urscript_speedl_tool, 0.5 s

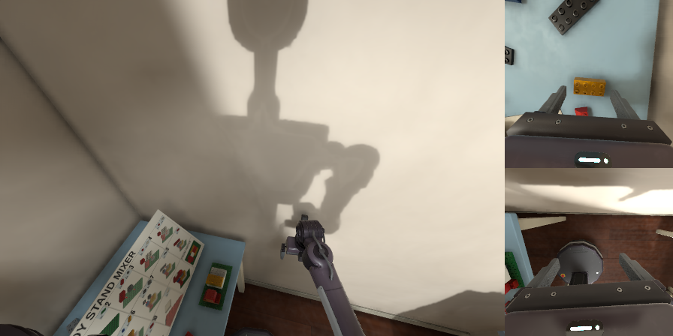R 179 725 268, 0 100 0, 99 0 -10, 110. L -595 826 -26, 1 100 0, -89 1 45, 81. Base. Camera 872, 0 68 74, 100 0 0

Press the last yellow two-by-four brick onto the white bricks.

speedl(in_tool([0.000, 0.000, 0.000, 0.00, 0.00, 0.00]), a=5) # right
rq_move(0) # right
speedl(in_tool([0.000, 0.002, 0.043, -0.01, 0.01, 0.02]), a=5) # left
rq_move(67) # left
set_base([0.000, 0.000, 0.000])
